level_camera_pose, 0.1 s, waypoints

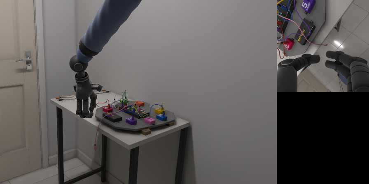R -207 428 1115, 15 95 27, -22 30 -93, 14, tips 0 -19 158, 15 17 160, -15 18 160. Base. Camera 1335, 2 27 96, 100 -6 0
R448607529515595527478530407014t500500500i500500500m500500500 B500500500

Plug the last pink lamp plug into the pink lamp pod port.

R447625527522592531535523409015
